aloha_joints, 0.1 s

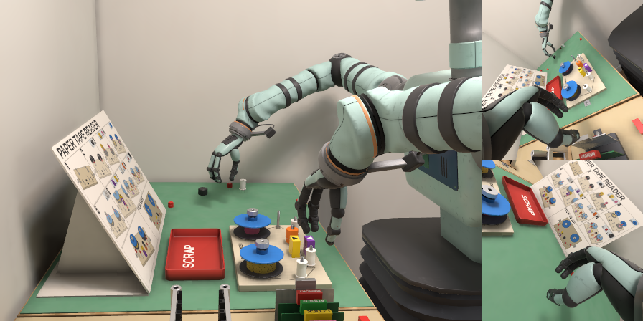R joints 33 102 -41 112 109 -36 3, 463 -391 88, -1 2 -100, 89 46 0, 28, tips 12 19 104, 20 59 105, 5 60 105. L joints 95 96 -83 142 114 -46 5, 352 170 172, 0 0 -100, -35 94 0, 33, tips 13 -17 104, 18 -62 105, 3 -62 105. Torso joints 203. Base. Camera 530 802 438, -9 -97 -25, -100 8 3
[1.660, 1.681, -1.453, 2.482, 1.993, -0.804, 0.094, 0.41, 0.013, -0.017, 0.104, 0.018, -0.062, 0.105, 0.003, -0.062, 0.105, 0.579, 1.779, -0.714, 1.957, 1.899, -0.634, 0.059, 0.35, 0.012, 0.019, 0.104, 0.020, 0.059, 0.105, 0.005, 0.060, 0.105, 0.203, 0.000, 0.000, 0.000]

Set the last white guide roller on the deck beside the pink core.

[1.660, 1.681, -1.453, 2.482, 1.992, -0.805, 0.095, 0.41, 0.013, -0.017, 0.104, 0.018, -0.062, 0.105, 0.003, -0.063, 0.105, 0.547, 1.849, -0.754, 1.977, 1.588, -0.571, 0.534, 0.35, 0.013, 0.019, 0.104, 0.020, 0.060, 0.105, 0.005, 0.060, 0.105, 0.203, 0.000, 0.000, 0.000]
